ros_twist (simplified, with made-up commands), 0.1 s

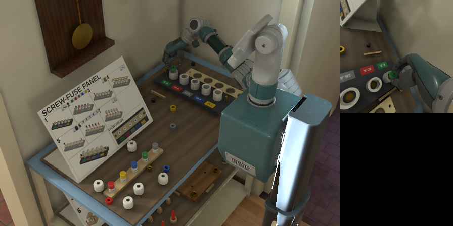R 652 -375 101, -1 0 -100, 77 63 0, 17, tips 15 31 124, 23 65 125, 6 62 125, -10 43 56, -22 42 51. Base. Camera -354 931 1309, 46 -58 -67, -79 -62 0

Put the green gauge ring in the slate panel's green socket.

twist: {linear: {x: 0.000, y: 0.000, z: 0.000}, angular: {x: 0.00, y: 0.00, z: 0.00}}
gripper: {position: 0.002}
thumb: {thumb_x: 0.000, thumb_y: 0.000, thumb_z: 0.000}
index: {index_x: 0.000, index_y: 0.000, index_z: 0.000}
middle: {middle_x: 0.000, middle_y: 0.000, middle_z: 0.000}
ring: {ring_x: 0.000, ring_y: 0.000, ring_z: 0.000}
little: {little_x: 0.000, little_y: 0.000, little_z: 0.000}
cmd_vel: {linear: {x: 0.000, y: 0.000}, angular: {z: 0.00}}
